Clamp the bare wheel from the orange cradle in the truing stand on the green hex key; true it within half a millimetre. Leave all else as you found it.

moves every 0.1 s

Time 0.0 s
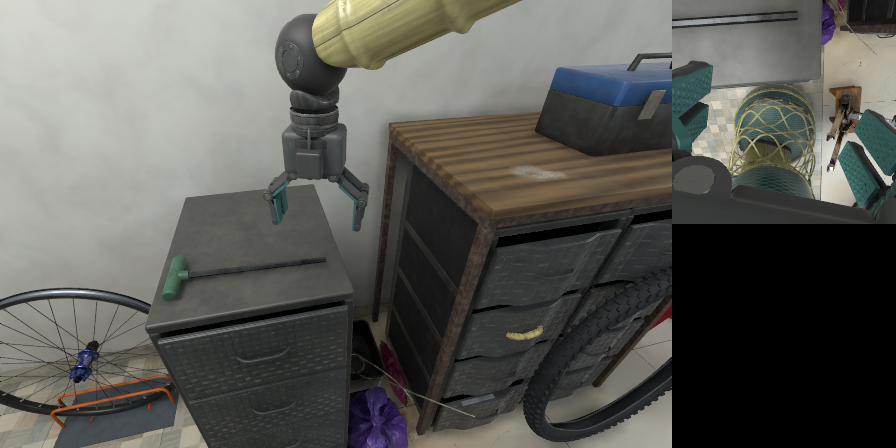C534 R493571355500600500599500486112e584470289 E508534

hold
Re506504505
Re514512513
Re519517518
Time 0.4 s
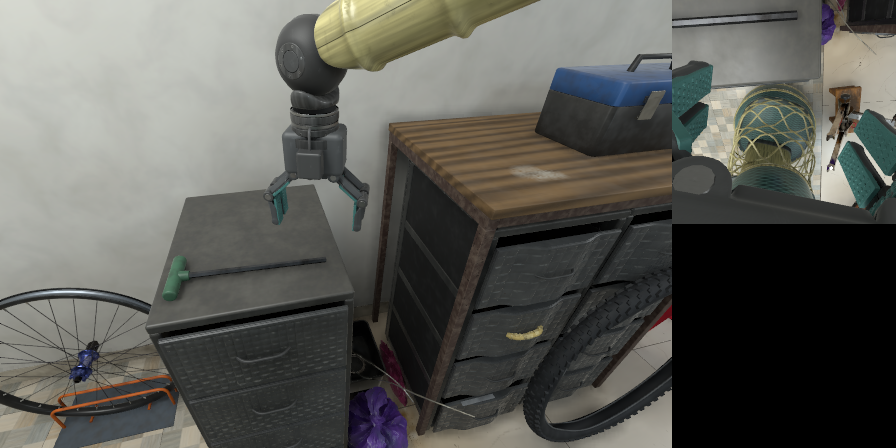C534 R493571355500600500599499486112e587472291 E508534

Re520519519
Re519520519
Re518521519
Re518522520
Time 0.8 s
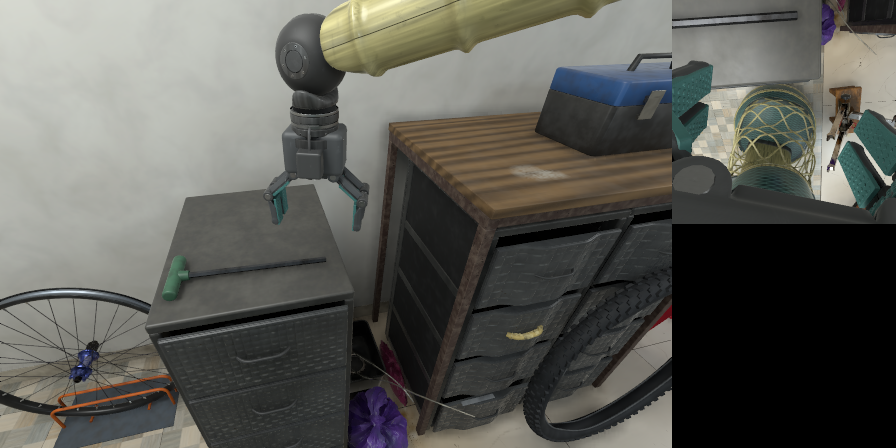C534 R493570355500600500599499486112e595480299 E508534

Re517523520
R500500500e515524519
Re514525519
Re513525519
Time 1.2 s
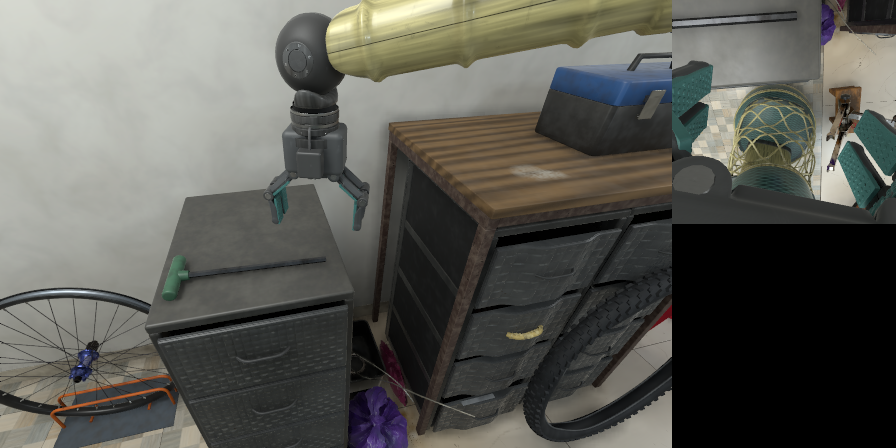C534 R493570355500600500599499486112e601490308 E508534

R499500500500500500460e511524519
R492502500500504500460e500515515
R482505501500509500460e485502509
R473508502500514500460e474494507
